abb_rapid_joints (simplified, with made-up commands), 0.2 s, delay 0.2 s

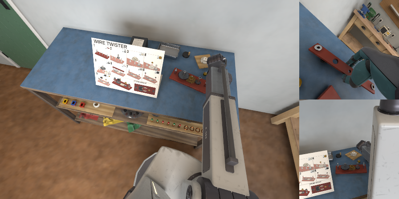R joints -20 79 158 -37 -79 92, 693 121 876, -3 -1 -100, 43 -90 -1, 25, tips 15 25 122, 23 64 123, 6 65 123, -8 29 64, -17 31 57. Torso joints 703. Base. Head 34 63. Camera 7 208 1663, 37 26 -89, 57 -82 0
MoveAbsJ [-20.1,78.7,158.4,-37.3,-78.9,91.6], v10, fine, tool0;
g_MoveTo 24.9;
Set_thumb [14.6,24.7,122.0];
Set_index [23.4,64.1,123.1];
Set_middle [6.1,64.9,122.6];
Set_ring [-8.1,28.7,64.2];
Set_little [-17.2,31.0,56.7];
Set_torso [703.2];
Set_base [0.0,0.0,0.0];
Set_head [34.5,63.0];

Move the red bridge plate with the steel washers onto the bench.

MoveAbsJ [-20.0,78.3,155.6,-37.3,-77.6,92.1], v60, fine, tool0;
g_MoveTo 10.2;
Set_thumb [17.3,43.9,115.9];
Set_index [22.4,53.3,120.9];
Set_middle [5.4,57.2,119.7];
Set_ring [-8.5,28.9,62.6];
Set_little [-16.5,31.1,57.5];
Set_base [0.0,0.2,0.0];
